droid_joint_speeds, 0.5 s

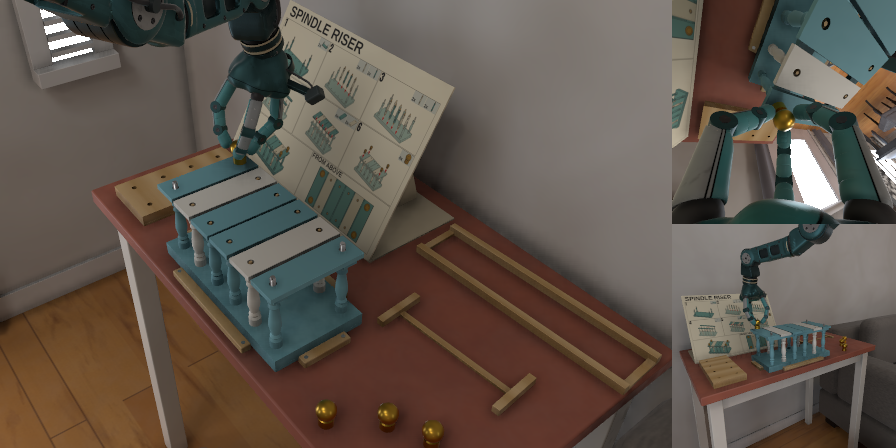R joints 0 45 36 -9 -66 -147, 580 10 167, -33 19 -92, -80 46 38, 26, tips 0 -21 153, 19 11 152, -18 11 152. Torso joints 823. Base. Camera -227 -509 763, 72 32 -62, 41 -91 1

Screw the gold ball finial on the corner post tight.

[0.03, -0.17, 0.35, -0.27, -0.50, 1.41, 0.95, 0.000, 0.020, -0.009, -0.021, -0.012, -0.013, 0.022, -0.012, -0.013, 0.000, 0.000, 0.000, 0.000]
